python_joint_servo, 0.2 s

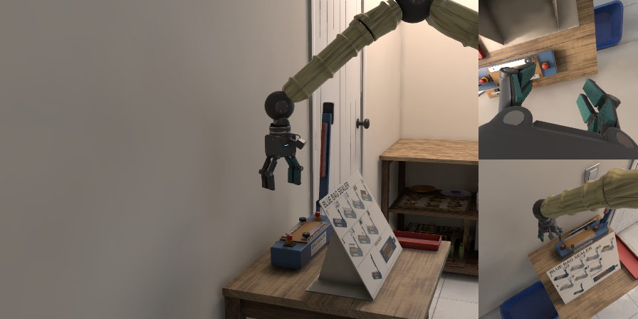R joints 127 28 -1 74 -19 -51 62, 842 -550 278, 0 1 -100, 96 29 0, 86. Torso joints 757. Base. Camera 1432 1053 691, -27 -94 -19, -96 28 -3
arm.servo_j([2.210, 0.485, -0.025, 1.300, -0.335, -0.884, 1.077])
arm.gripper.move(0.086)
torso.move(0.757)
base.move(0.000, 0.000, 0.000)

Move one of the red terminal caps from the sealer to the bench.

arm.servo_j([2.166, 0.503, -0.028, 1.308, -0.345, -0.825, 1.070])
arm.gripper.move(0.059)
torso.move(0.755)
base.move(0.000, 0.000, 0.001)
